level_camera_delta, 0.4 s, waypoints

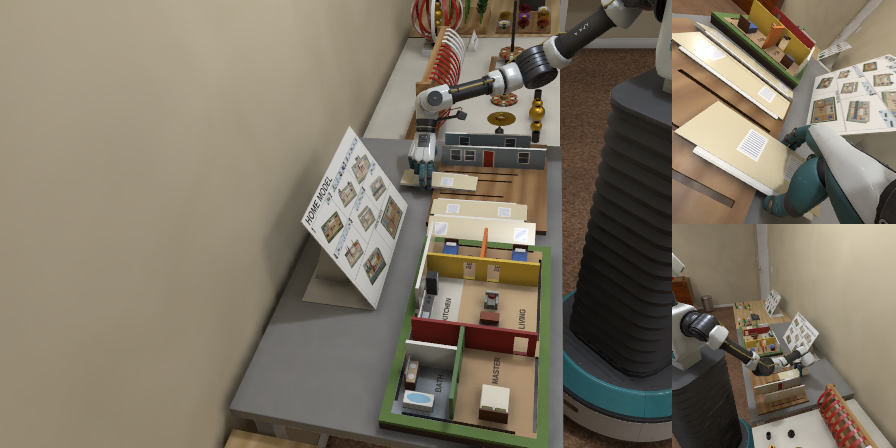R 158 1048 1490, 0 100 0, -29 0 -96, 72, tips 15 5 124, 24 92 126, 6 92 125, -10 40 63, -21 38 54. Base. Camera 1078, -7 62 78, 99 12 0

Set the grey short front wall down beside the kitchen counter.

R512428509500490499485t501524499i499489501m500488499r500500501l500500500 B500500500
